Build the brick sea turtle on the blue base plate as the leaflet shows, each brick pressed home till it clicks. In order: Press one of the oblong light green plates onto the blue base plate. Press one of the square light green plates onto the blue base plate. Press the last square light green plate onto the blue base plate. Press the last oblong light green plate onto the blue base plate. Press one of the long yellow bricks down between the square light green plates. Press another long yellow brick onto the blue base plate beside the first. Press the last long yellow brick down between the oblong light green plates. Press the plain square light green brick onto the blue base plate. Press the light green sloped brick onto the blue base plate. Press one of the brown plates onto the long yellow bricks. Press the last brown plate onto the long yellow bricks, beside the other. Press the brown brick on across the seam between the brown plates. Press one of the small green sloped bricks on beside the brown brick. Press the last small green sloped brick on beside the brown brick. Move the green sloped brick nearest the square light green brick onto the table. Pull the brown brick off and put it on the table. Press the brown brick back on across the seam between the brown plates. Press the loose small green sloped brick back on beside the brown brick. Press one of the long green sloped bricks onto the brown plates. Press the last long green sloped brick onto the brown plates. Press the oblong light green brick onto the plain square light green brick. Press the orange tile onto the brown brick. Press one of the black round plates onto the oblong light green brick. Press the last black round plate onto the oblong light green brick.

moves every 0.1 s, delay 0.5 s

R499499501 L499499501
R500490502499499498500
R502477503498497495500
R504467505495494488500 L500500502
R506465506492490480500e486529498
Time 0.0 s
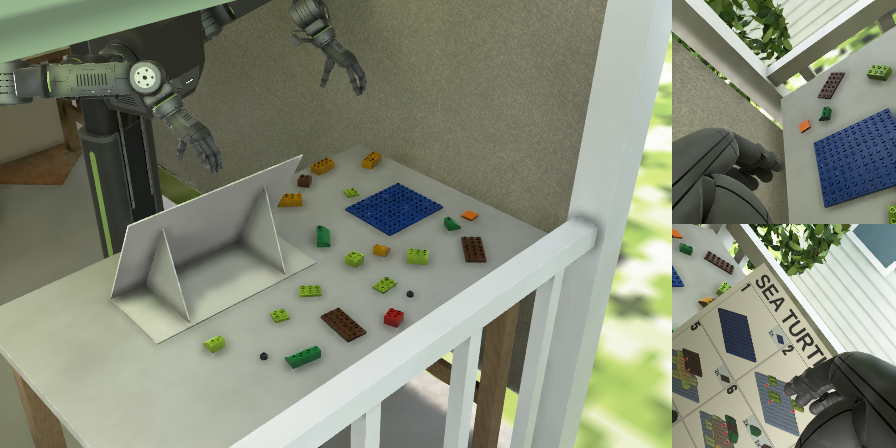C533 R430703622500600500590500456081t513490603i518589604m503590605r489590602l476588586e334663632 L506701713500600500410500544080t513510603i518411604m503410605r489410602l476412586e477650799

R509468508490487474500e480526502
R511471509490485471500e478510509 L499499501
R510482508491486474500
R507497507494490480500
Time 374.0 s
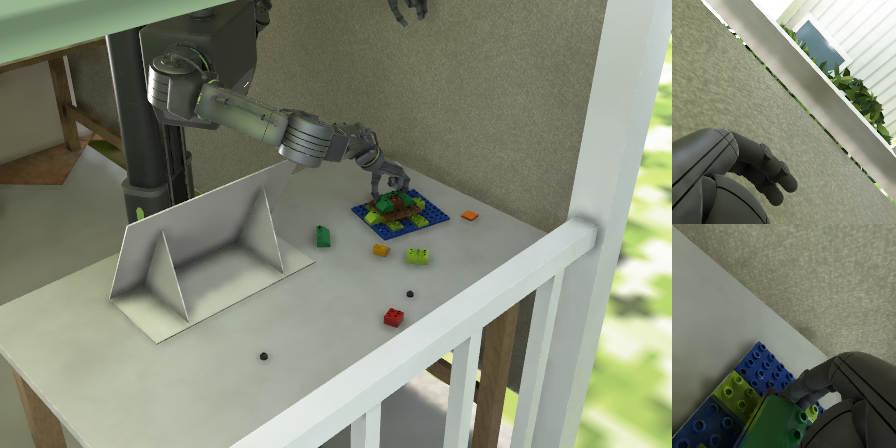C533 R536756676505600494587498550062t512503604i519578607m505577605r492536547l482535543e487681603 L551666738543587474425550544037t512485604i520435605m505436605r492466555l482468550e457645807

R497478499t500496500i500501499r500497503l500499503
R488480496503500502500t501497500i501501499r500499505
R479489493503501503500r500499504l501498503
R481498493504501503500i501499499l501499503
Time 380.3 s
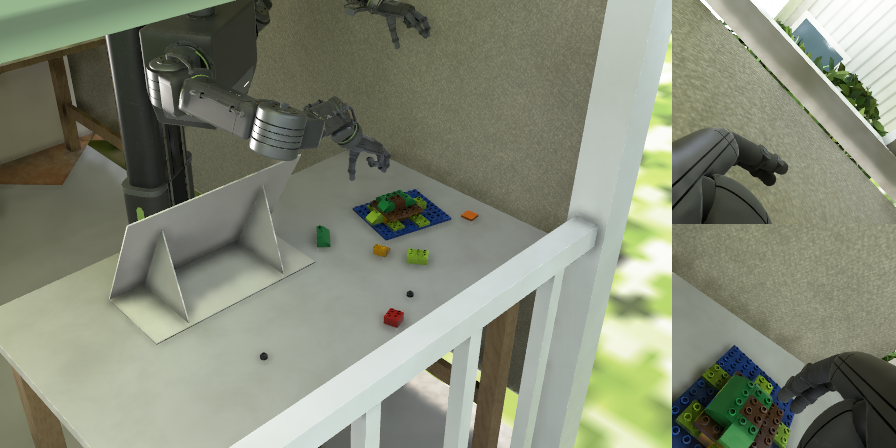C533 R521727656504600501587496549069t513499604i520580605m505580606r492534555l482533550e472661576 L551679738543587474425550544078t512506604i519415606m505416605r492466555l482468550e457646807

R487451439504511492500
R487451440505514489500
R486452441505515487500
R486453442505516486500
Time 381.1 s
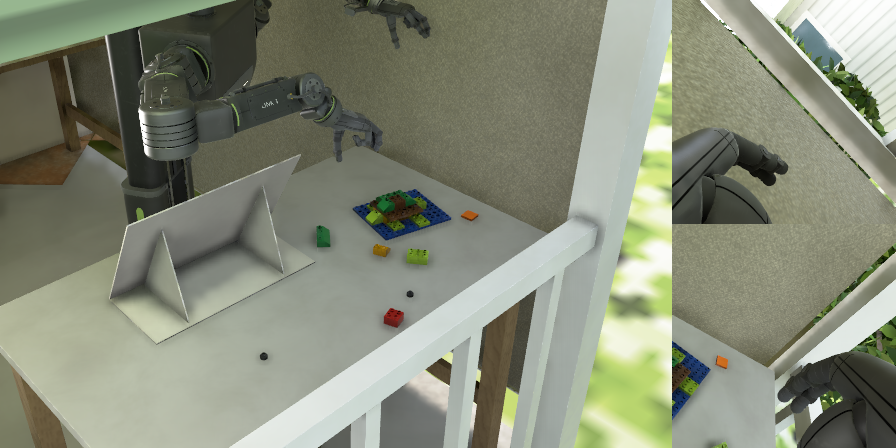C533 R513691614519598506592480534069t513499604i520580605m505580605r492534555l482533550e425653555 L551679738543587474425550544077t512506604i519415606m505416605r492466555l482468550e457646807

R487458442501514488500e471518506
R489474452500511491500e479517506
R492491465500507494500e483513505
R495502481e489508503
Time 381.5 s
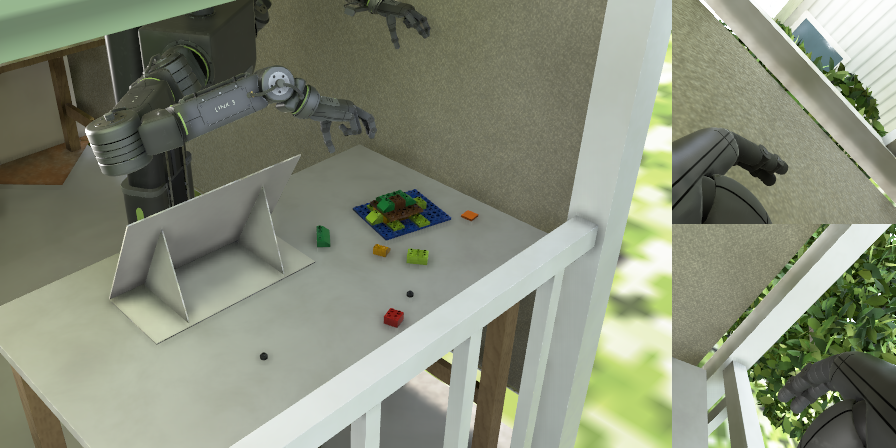C533 R510677596535593506592464516069t513499604i520580605m505580605r492534555l482533550e410658555 L551679738543587474425550544077t512506604i519415606m505416605r492466555l482468550e458646807

Re495505502
hold
hold
hold
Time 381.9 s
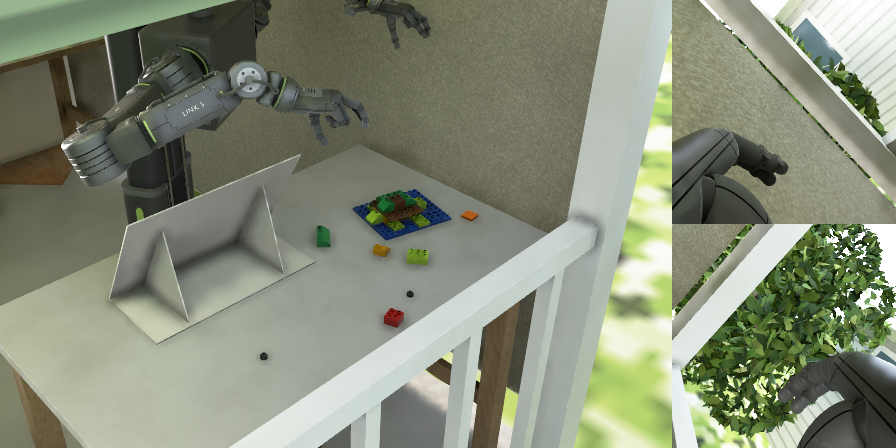C533 R506664576549587501587451501069t513499604i520580605m505580605r492534555l482533550e397665557 L551679738543587475425550544077t512506604i519415606m505416605r492466555l482468550e458647807

B500499499
B501495490
B503487473
B504479455
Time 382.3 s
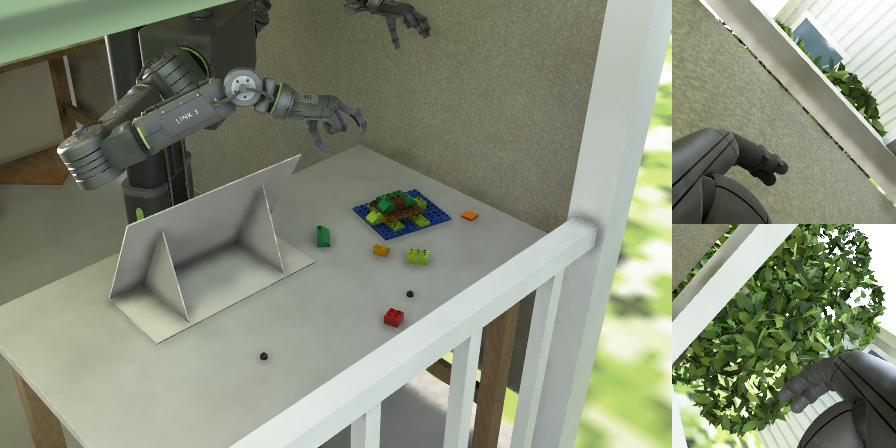C533 R506665574550587500587450500069t513499604i520580605m505580605r492534555l482533550e396667558 L551679738543587474425550544077t512506604i519415606m505416605r492466555l482468550e458646807

B505473443
B505471439
B505472441
B505477451
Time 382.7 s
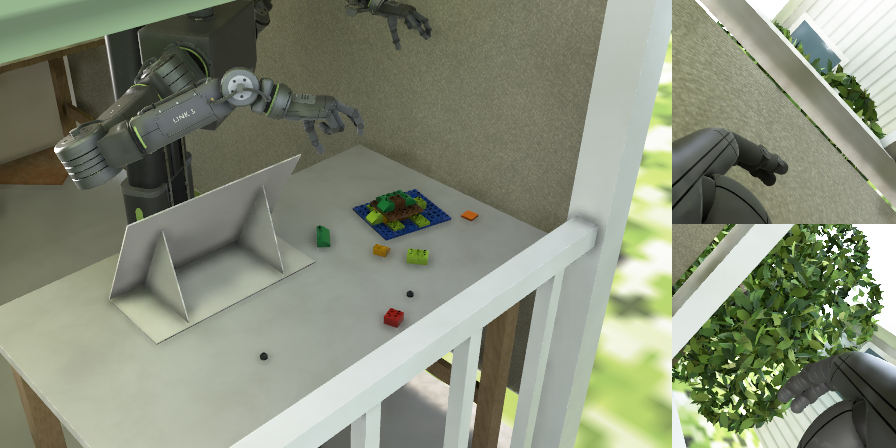C533 R502664570550587498587450497069t513499604i520580605m505580605r492534555l482533550e391667556 L552679732542586472427550546077t512506604i519415606m505416605r492466555l482468550e462646803

B503484466
B501493485
R501498505499501500500
hold
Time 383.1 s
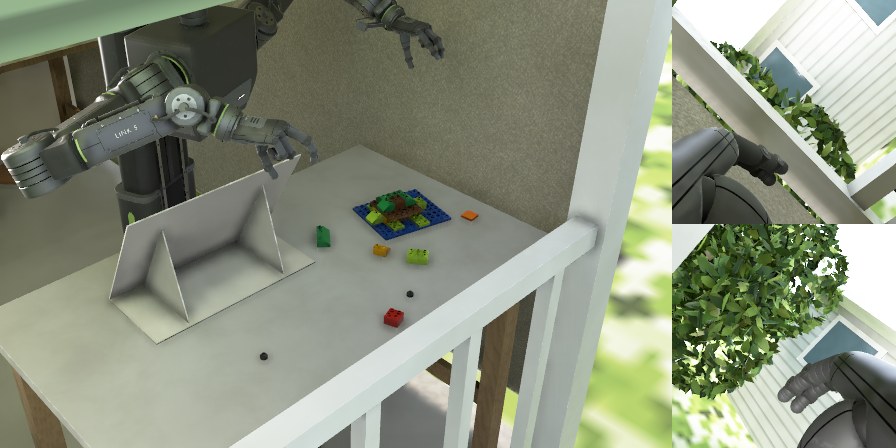C533 R478665542549587490585450482069t513499604i520580605m505580605r492534555l482533550e368667550 L556679693537587466436550559077t512506604i519415606m505416605r492466555l482468550e480646782

hold
hold
hold
hold
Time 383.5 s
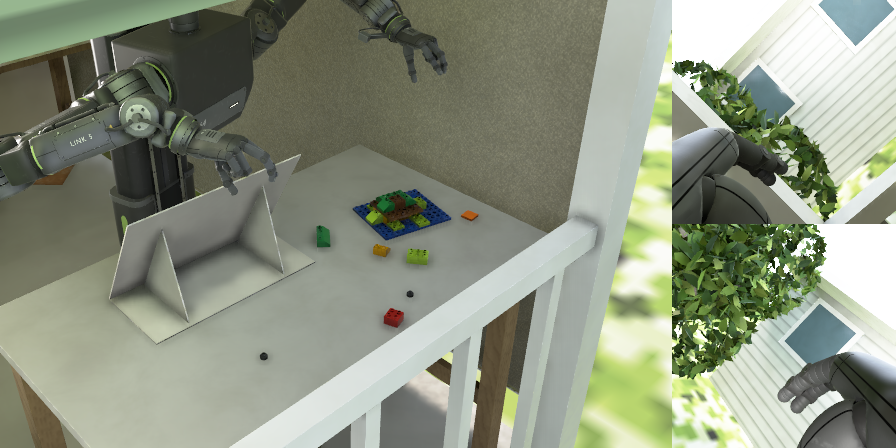C533 R469665535548587487583450477069t513499604i520580605m505580605r492534555l482533550e359667549 L556678681535587464440550562077t512506604i519415606m505416605r492466555l482468550e485646773

hold
hold
hold
hold
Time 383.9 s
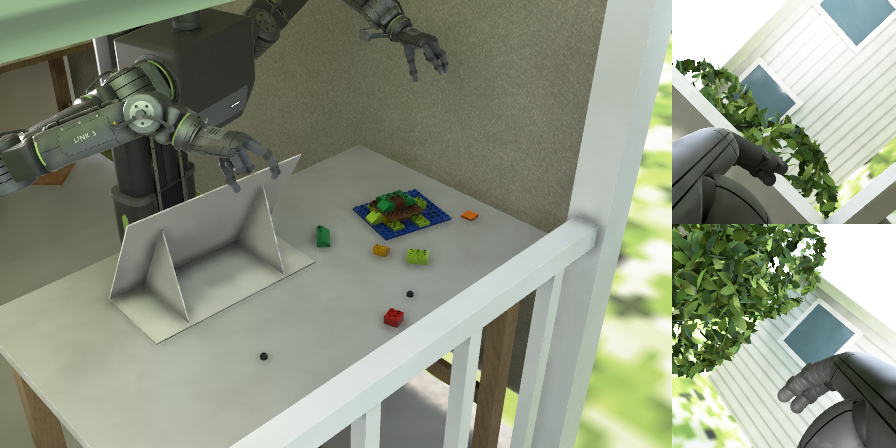C533 R469665535548587486583450476069t513499604i520580605m505580605r492534555l482533550e359667549 L556679682535587464440550562077t512506604i519415606m505416605r492466555l482468550e485646773

hold
L488512494501502501500
L478526487502505502500
L467539480506511505500
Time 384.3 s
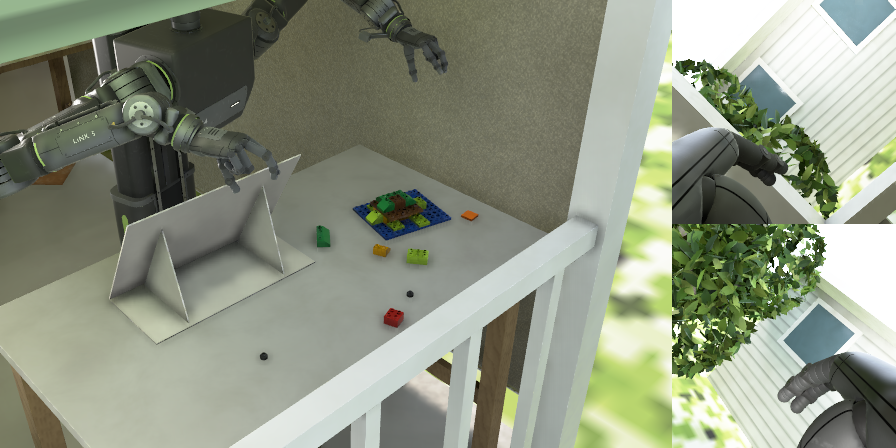C533 R469665536548587486583450476069t513499604i520580605m505580605r492534555l482533550e359667549 L556679682535587464440550562077t512506604i519415606m505416605r492466555l482468550e485646773

L463545476510517508500
L462547475514522509500
L462547475515524510500
L463545475516526509500
L463544476517526508500
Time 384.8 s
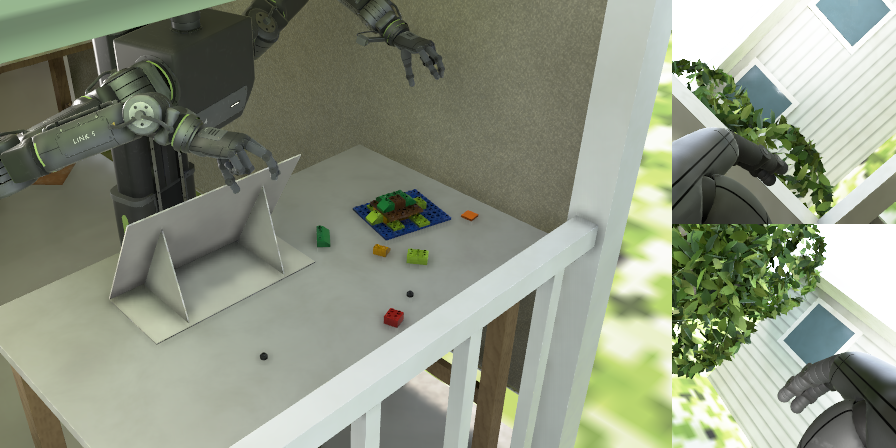C533 R469665536548587486583450476069t513499604i520580605m505580605r492534555l482533550e359667549 L552684679532588464441548565077t512506604i519415606m505416605r492466555l482468550e487649773

L461545475518526506500
L460547474517524504500e529565467
L458550472515520503500
L456552471511515502500
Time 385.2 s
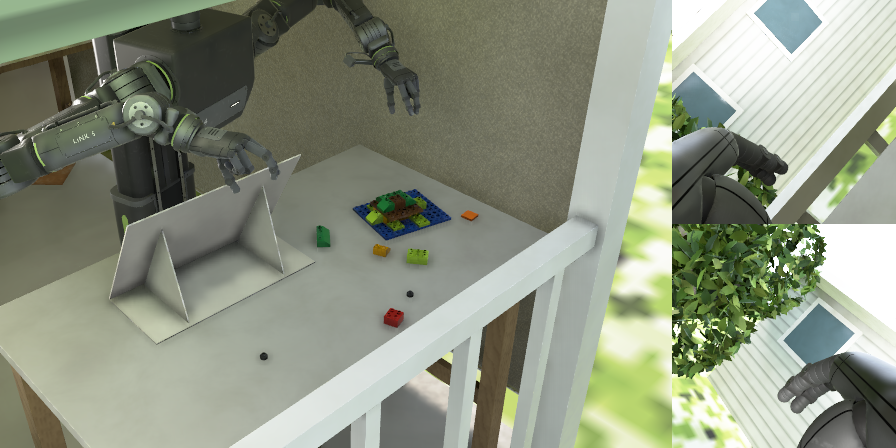C533 R469665535548587486583450476069t513499604i520580605m505580605r492534555l482533550e359667549 L538701670514595474457530585077t512506604i519415606m505416605r492466555l482468550e496658769

L453555471
L452556472503504500500
L452557472
L454556473
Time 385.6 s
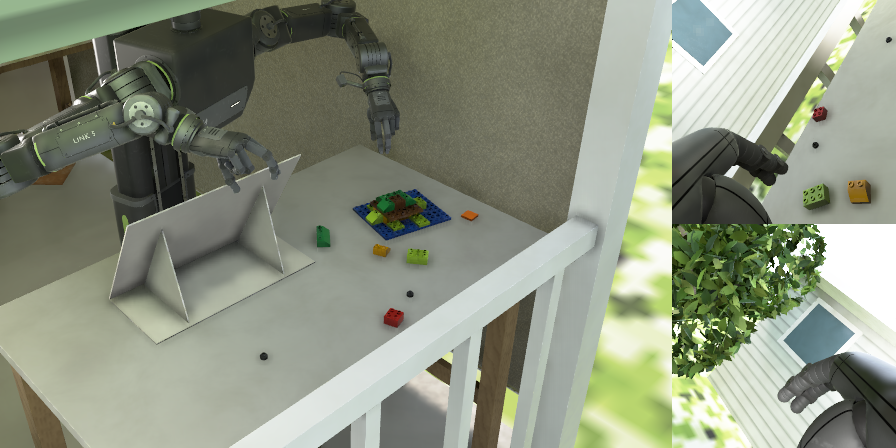C533 R469665536548587486583450476069t513499604i520580605m505580605r492534555l482533550e359667549 L526716663502599490481510598077t512506604i519415606m505416605r492466555l482468550e504675762

L463549478
L473539485
L485524493
hold
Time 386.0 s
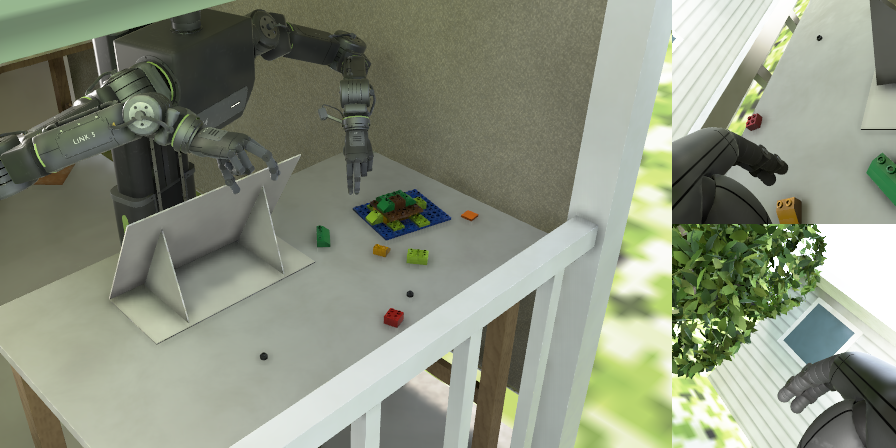C533 R469665535548587486583450476069t513499604i520580605m505580605r492534555l482533550e359667549 L508739651500600501494499600077t512506604i519415606m505416605r492466555l482468550e507700747

hold
L500500501
hold
L500501501
